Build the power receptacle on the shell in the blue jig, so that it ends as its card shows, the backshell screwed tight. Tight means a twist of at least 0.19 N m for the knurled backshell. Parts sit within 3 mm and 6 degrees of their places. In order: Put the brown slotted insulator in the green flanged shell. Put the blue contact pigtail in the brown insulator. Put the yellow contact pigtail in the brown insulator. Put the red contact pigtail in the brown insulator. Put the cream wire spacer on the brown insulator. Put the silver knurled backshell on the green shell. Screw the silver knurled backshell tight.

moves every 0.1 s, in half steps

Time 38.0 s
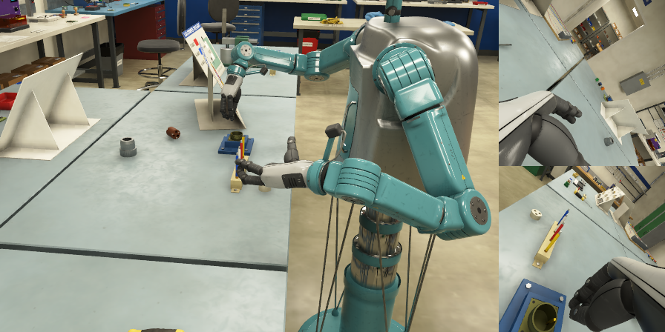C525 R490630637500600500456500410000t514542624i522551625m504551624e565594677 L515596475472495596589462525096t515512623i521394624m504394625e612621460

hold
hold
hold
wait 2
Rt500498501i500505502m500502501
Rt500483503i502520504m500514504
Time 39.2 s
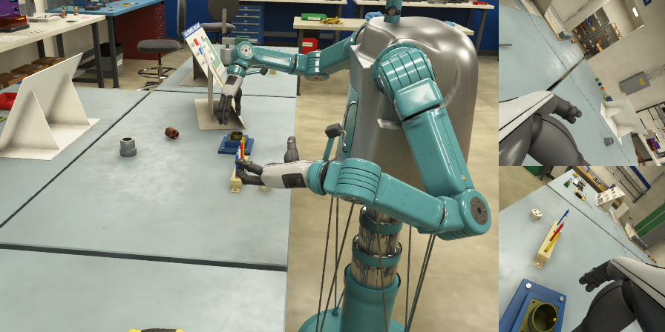C525 R490630637500600500456500410094t515492624i524602626m506601627e565594677 L515596475472495596589462525096t515512623i521394624m504394625e612621460

hold
hold
hold
Ri500499501
hold
Ri501500500
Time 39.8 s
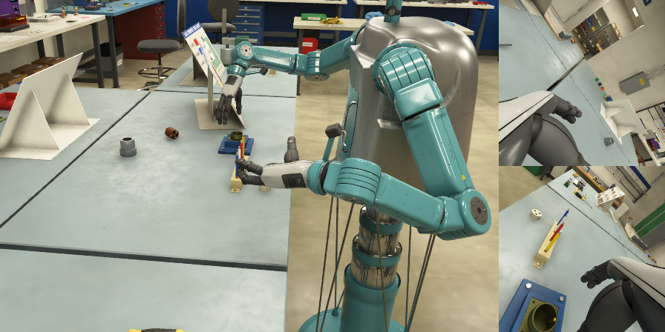C525 R490630637500600500456500410096t515488623i524605624m506607625e565594677 L515596475472495596589462525096t515512623i521394624m504394625e612621460

Ri500501500
hold
hold
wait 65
Rt500502501i500497501m500499500
R492502502502502504500t500511501i500491501m500494500
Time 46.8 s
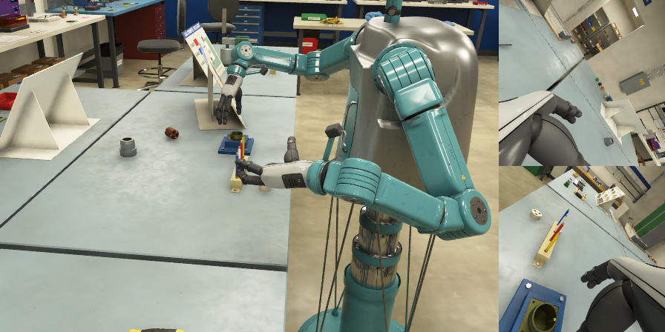C525 R490630637500600500456500410096t515488623i524605624m506606625e565594677 L515596475472495596589462525096t515512623i521394624m504394625e612621460

R483502506505504506500t500517501i500486501m500488500
R468506511510508511500i500488500m500488500
R451508515514512515500t500511500i500489500m500488500
R440510518517516521500t500512500i500488500m500488500
R434510519520516524500t500507500i500489500m500488500
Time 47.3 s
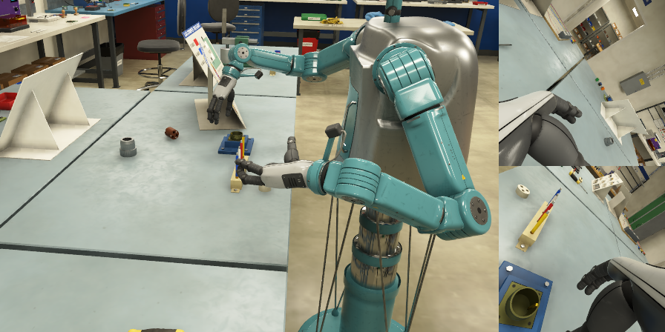C525 R480632641489599510448503415064t515509624i523586626m506589625e562595675 L515596475472495596589462525096t515512623i521394624m504394625e612621460

R432512520521518525500t500505500i500496500m500489500
R430512520521518525500t500503500i500497500m500495500
R428512521521518525500t500501500i500499500m501500500
R427514520521518525500t501506500i500495500m500498500
R429514519521518525500t501500500i500499500m500499500
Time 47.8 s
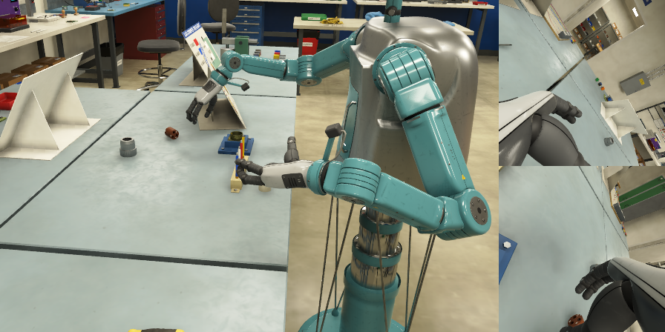C525 R460635646472591530435505425050t515515624i523579626m507580625e556598669 L515596475472495596589462525096t515512623i521394624m504394625e612621460

R430514520521518525500t500507499i500496499m499495499
R428514521521518525500t500499500i500501500m500499500
R428514521521516525500
R434514519520516524500
R443516516517514521500m500501500
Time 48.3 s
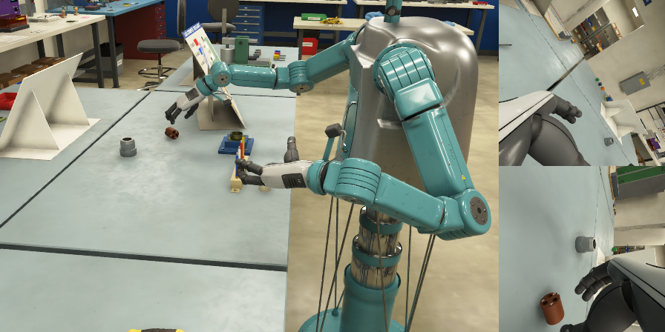C525 R442638653460576551423502436047t515516624i523578626m506578625e548600659 L515596475472495596589462525096t515512623i521394624m504394625e612621460

R464520508511508513500
R482522504506504508500
R495514503
R499506503
hold
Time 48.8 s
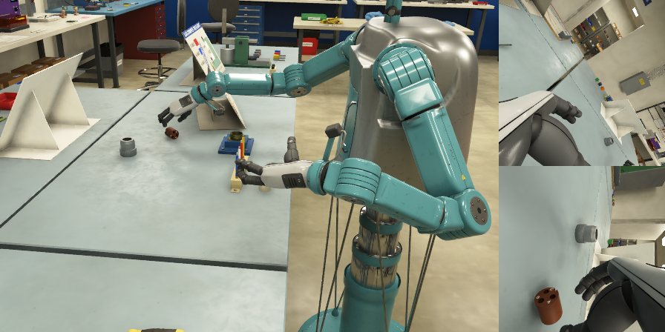C525 R437641654457571556420500440047t515516624i523578626m506578625e546602654 L515596475472495596589462525096t515512623i521394624m504394625e612621460

hold
hold
R500512500
R498524501
R497534499
R497538499
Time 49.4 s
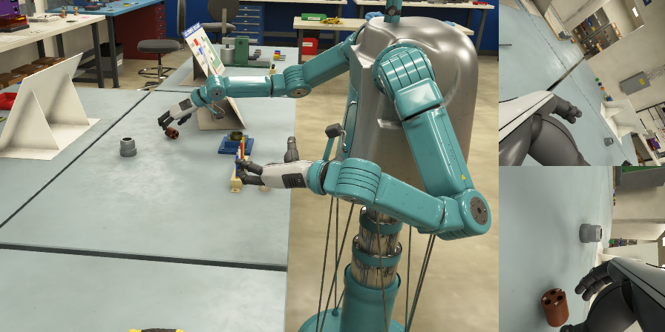C525 R436645654457571556420500440047t515516624i523578626m506578625e545603653 L515596475472495596589462525096t515512623i521394624m504394625e612621460

R500536500
R500530500
R500520500
R500512500
R501506502
